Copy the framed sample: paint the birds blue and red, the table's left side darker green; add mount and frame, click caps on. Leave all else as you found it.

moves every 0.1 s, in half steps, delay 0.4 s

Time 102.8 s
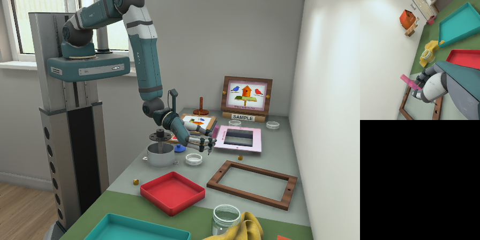C520 R525589454598516493487539409010t515534624i524558625m506559625e458487503

R496488389492512498500
R495490390492512498500
R495490390492510498500
R497490391492510498500
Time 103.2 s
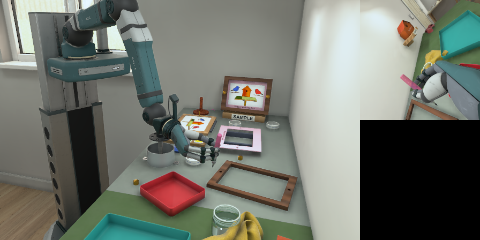C520 R524587431598513483479535409010t515534624i524558625m506559625e454493496

R499490392492510498500
R497496398494508499500
R497524431497506498500
R495552465497504498500
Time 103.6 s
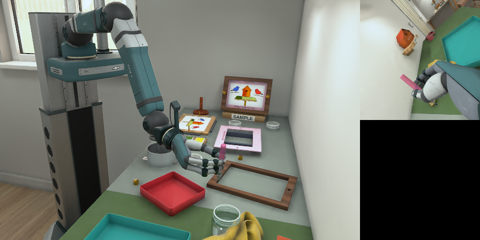C520 R524585408596510475473530409010t515534624i524558625m506559625e450501490

R498568496498500499500
R497566512
R496552514
R497538510
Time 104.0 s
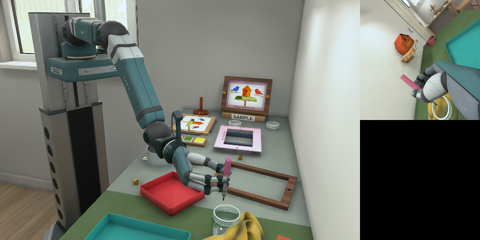C520 R524587391595507470469527409010t515534624i524558625m506559625e446515486

R500520504
R501508503
hold
hold
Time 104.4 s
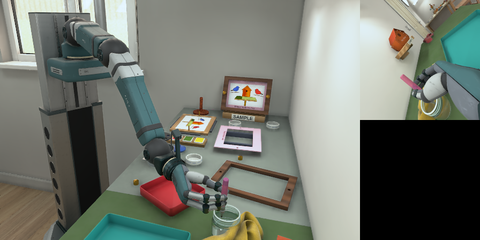C520 R524598393595507470469527409010t515534624i524558625m506559625e446528487

R490500494
R487500490500502500500
R505500503500498500500
R524500519500496500500
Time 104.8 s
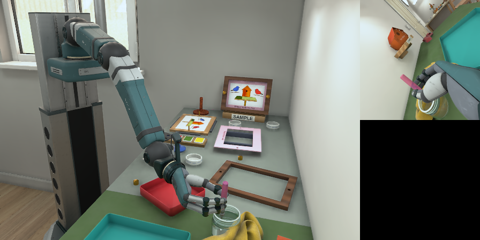C520 R524601393595507470470527409010t515534624i524558625m506559625e446531487

R508500507500498500500
R482498487500504500500
R492500493500502500500
R518500513500496500500
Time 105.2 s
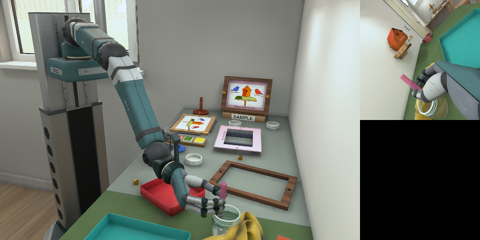C520 R524601393595507470470527409010t515534624i524558625m506559625e445531487

R508500507499498502500
R482498487500504500500
R491500492500502500500
R518500513500496500500
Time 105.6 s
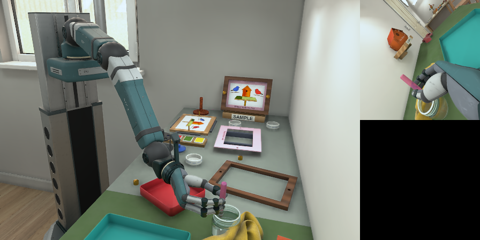C520 R524601393595507470470527409010t515534624i524558625m506559625e445531487

R509500508500498500500
R482500487500504500500
R490500494500502500500
R518500513500496500500
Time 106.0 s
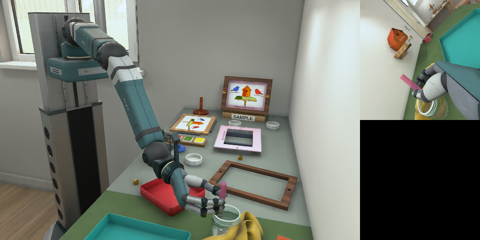C520 R524601393595507470470527409010t515534624i524558625m506559625e445531487

R510500506500498500500
R482500487500504500500
R490498494500502500500
R518498513500496500500
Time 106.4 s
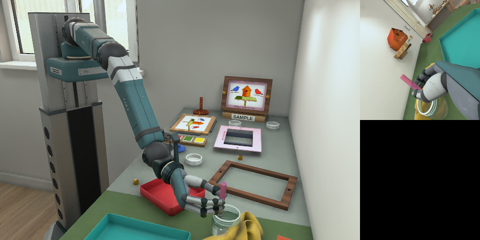C520 R524601393595507470470527408010t515534624i524558625m506559625e445531487

R509500508500498500500
R482502487500504500500
R491500492500502500500
R520500514500496500500
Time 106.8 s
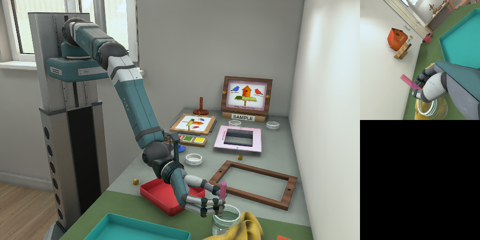C520 R524601393595507471470527408010t515534624i524558625m506559625e445531487

R518500513
R495500497500502500500
R486498489
R493498496
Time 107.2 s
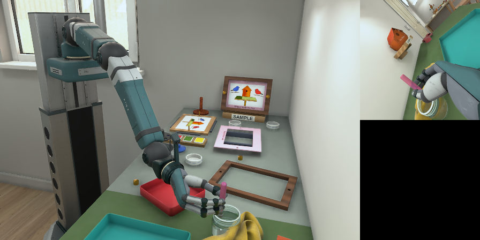C520 R524601393595507471470527408010t515534624i524558625m506559625e445531487

hold
hold
R499484495
R499464490
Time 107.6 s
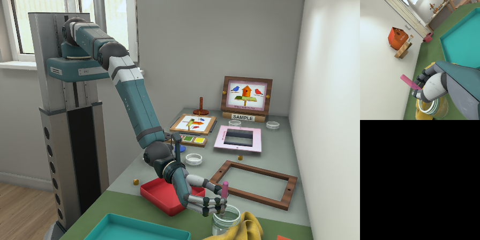C520 R524601393595507470470527409010t515534624i524558625m506559625e446531487

R502440485
R504428486499500502500
R511434509498496511500
R521454540494490522500
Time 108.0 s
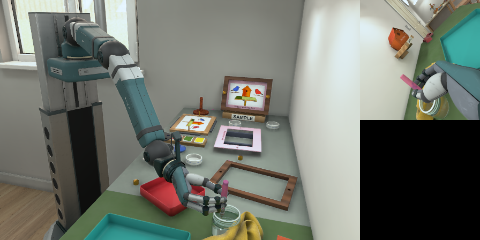C520 R524599393595507470469527409010t515534624i524558625m506559625e446530487

R530482567492484530500
R532504579492482533500
R533514585492480533500
R535514586490478533500
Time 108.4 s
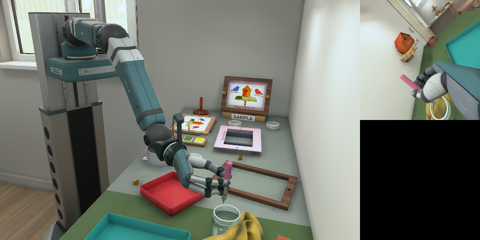C520 R525587392595510471469525408010t515534624i524558625m506559625e446517486

R535514586490476533500
R535514583491476532500
R535516583489476531500
R536514581490474529500
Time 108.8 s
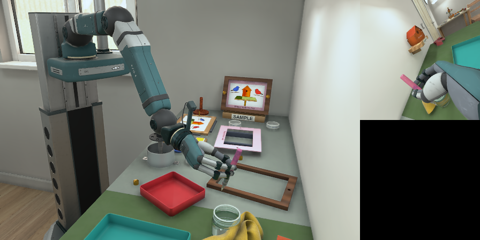C520 R531587409593532483478512403010t515534624i524558625m506559625e450504489

R536514581490474529500
R537514582490474529500
R536514581488472528500
R535514579488472528500
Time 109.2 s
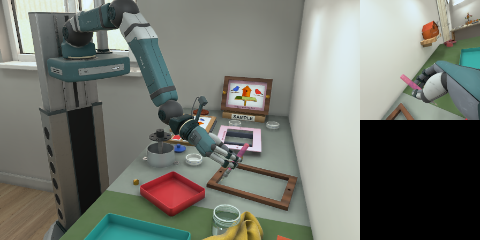C520 R538591426586551495493501400010t515534624i524558625m506559625e455497495

R535514579489472526500
R537514580487472525500
R535514579487470525500
R535514579488470523500
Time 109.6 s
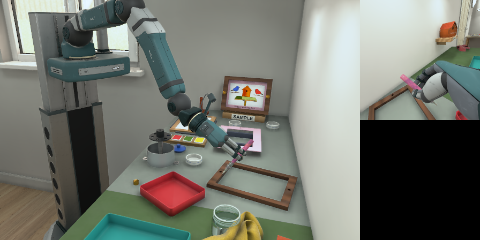C520 R544595443574567505513493401010t515534624i524558625m506559625e459493501

R536514577487470522500
R534514576487470522500
R534514576487468522500
R534514576488468521500
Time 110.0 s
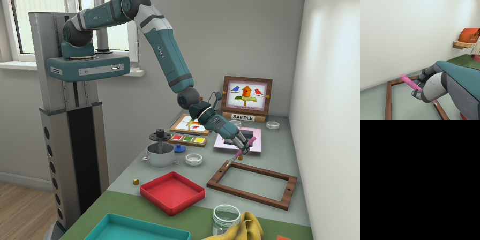C520 R550598459558580512534489407010t515534624i524558625m506559625e463491507

R534514576488468521500
R533514578488468521500
R534514576487468518500
R534516576487468518500
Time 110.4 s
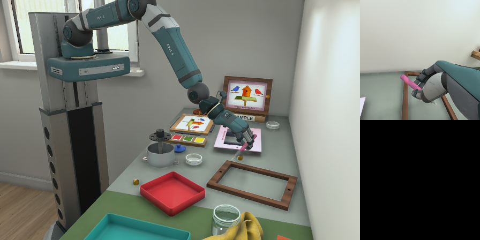C520 R557602474542590515556488418010t515534624i524558625m506559625e467491514

R534514576487466518500
R534514576487466518500
R532514575488466516500
R531514574488468516500
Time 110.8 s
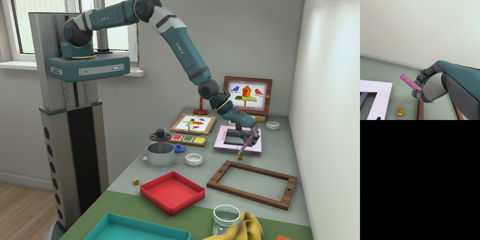C520 R563605489525596514575490434010t515534624i524558625m506559625e471492521

R528514567489470514500
R525510556489474510500
R518508541493482508500
R512504528495488504500
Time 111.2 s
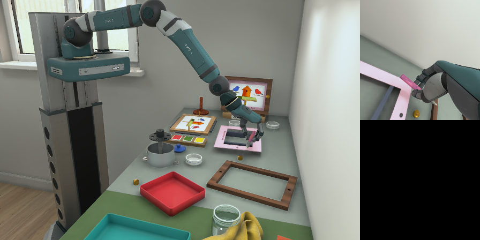C520 R569608504510599509589495455010t515534624i524558625m506559625e475496528

hold
R501502505500498500500
hold
hold
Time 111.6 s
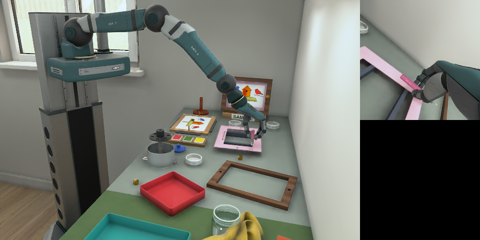C520 R573610514501600504595500470010t515534624i524558625m506559625e478501533

R500498500 B501500500
B510500500
B525500500
B540500503
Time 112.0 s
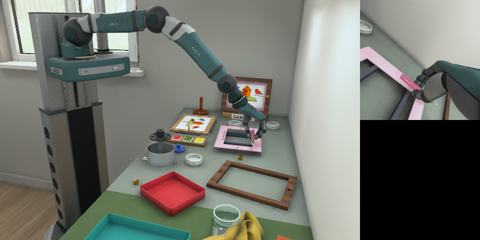C520 R573611516501600503596500472010t515534624i524558625m506559625e478502534

B546501507
B544501506
B532501504
B515501502
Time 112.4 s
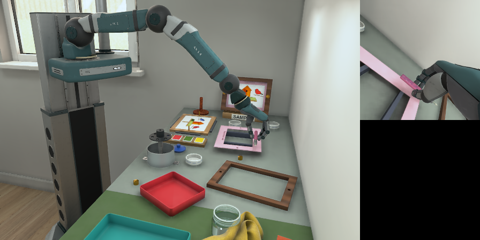C520 R577610509501600503596500470010t515534624i524558625m506559625e481502530

hold
hold
hold
hold
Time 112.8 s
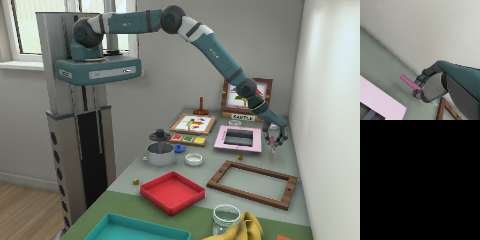C520 R589611499501600504596500471010t515534624i524558625m506559625e493502519

hold
hold
hold
hold
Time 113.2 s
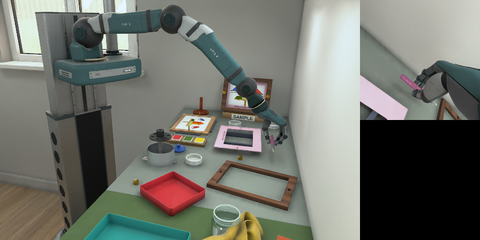C520 R588611500501600504596500472010t515534624i524558625m506559625e493502519

hold
hold
R499514502 B500500500
R501528503
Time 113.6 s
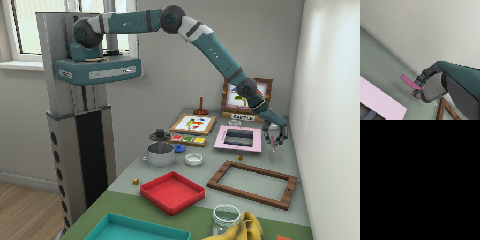C520 R588611499501600503596500472010t515534624i524558625m506559625e493502518

R501542503
R500546500
R500538500
R500528500
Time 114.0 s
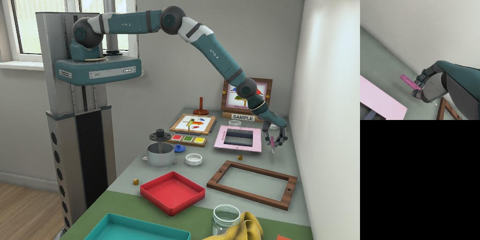C520 R588613500501600504596500471010t515534624i524558625m506559625e493503518

R500520500
R500516500
hold
hold
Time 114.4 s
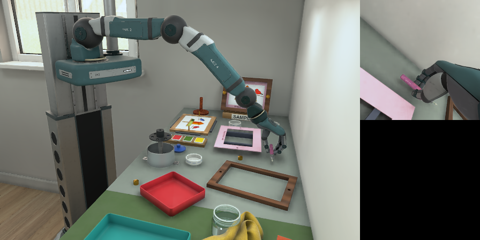C520 R588620500501600504596500472010t515534624i524558625m506559625e494510518

hold
hold
Rt501503500i500498500
Rt500501500i500499500m500499500
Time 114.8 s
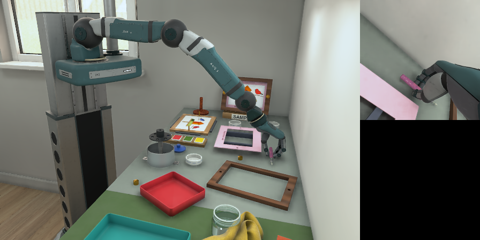C520 R589624500501600504596500472010t515534624i524558625m506559625e494514518

Rt500498500i500502500m500502500
Rt500496500i500504500m500505500
Rm500504500
Rt500498500i500504500m500503500
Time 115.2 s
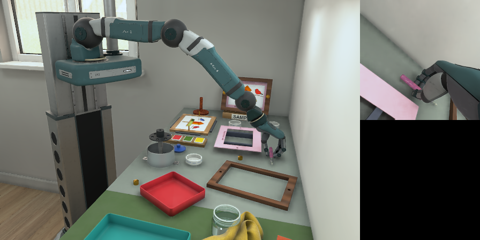C520 R589623500501600504596500472011t515533624i524558626m506559625e494514518

hold
hold
Ri500501500
hold
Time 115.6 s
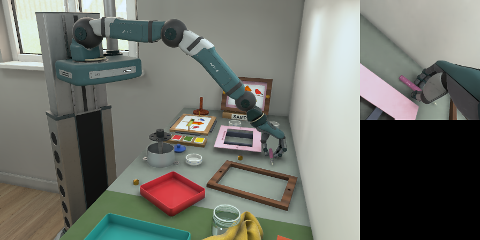C520 R589623500501600504596500472018t515530625i524562626m506563625e494514518

R500496500
R500494500
R500494500
hold
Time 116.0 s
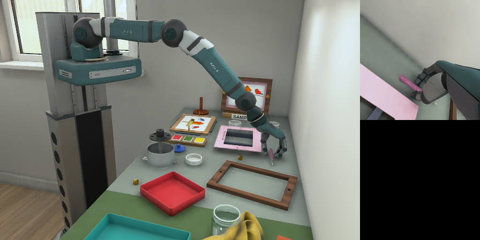C520 R589623500501600504596500472019t515530624i524564626m506564625e494514518

hold
hold
R498484499
R500468500t500494500i500506500m500506500
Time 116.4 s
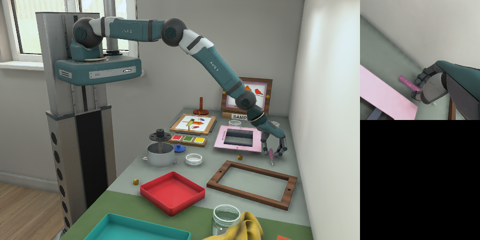C520 R589623500501600504596500472019t515530624i524564626m506564625e494513518

R500448504t500484500i500516500m500517500
R495438516501500498500
R487442546503498495500
R480460577504498493500
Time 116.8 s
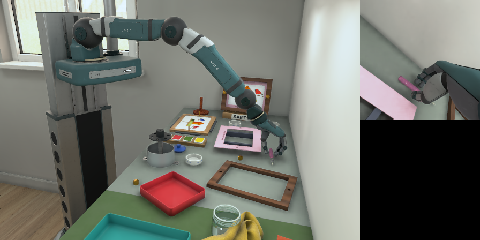C520 R589621500501600504596500472020t515530624i524564626m506564625e494512518

R477474593507496492500
R477480593508496491500
R479484583507496492500
R482488570506496494500
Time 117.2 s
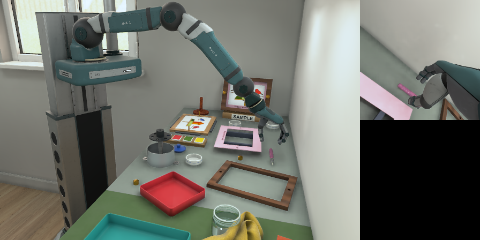C520 R587610506504600505596498472050t515515624i524580626m506580625e493499520

R487492553505498496500
R493496535504498498500
R496498519
R499498509501500498500
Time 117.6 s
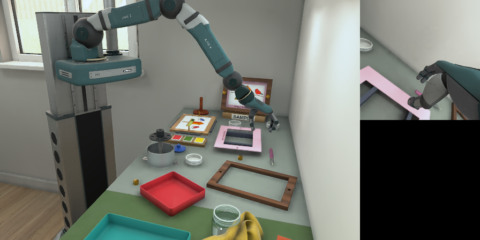C520 R583606524510599509596493475052t515514624i524580626m506581625e492489528

hold
hold
hold
R500512500
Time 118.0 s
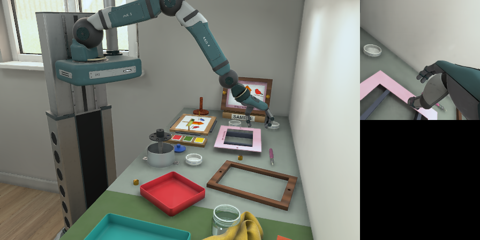C520 R581605530511599511597492476052t515514624i524580626m506581625e492487532

R500526500
R502542501
R501550503
R499550502
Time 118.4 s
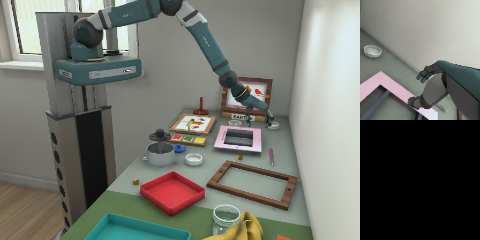C520 R581605530512599512597491475052t515514624i524580626m506581625e492487532

R500542500
R500532500
R498526499
R498514499
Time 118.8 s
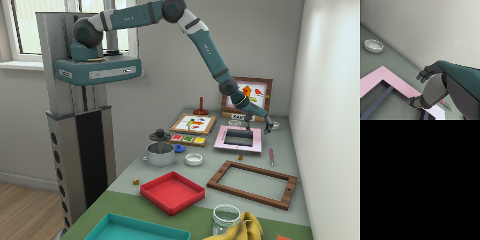C520 R582613531512599512597491476052t515514624i524580626m506581625e494493532

hold
hold
R500500500t500506500i500495500m500495500
hold
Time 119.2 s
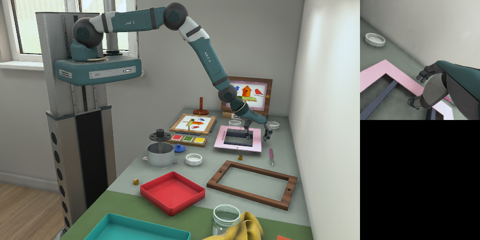C520 R581620531512599512597491475052t515514624i524580626m506581625e495499532

Rt500506500i500495500m500495500
Rt500504500i500494500m500495500
Rt500504500i500494500m500495500
Rt500504500i500494500m500495500
